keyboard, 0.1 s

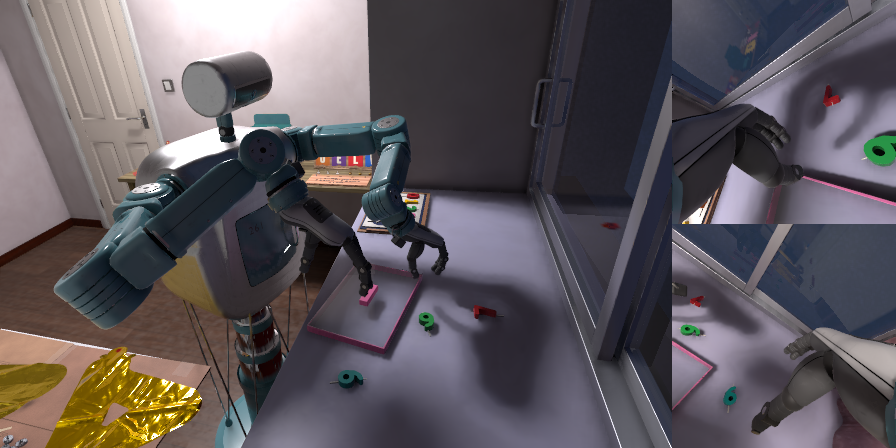R -29 376 544, 0 100 0, 86 0 -51, 96, tips 15 -12 123, 21 106 124, 4 106 125. L 179 557 801, 0 100 1, -96 0 -29, 39, tips 15 -20 124, 22 -73 125, 4 -74 125. Base. Camera 622, -3 46 89, 100 7 0

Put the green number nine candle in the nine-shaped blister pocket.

L> a4 f1 s22 e1 x1
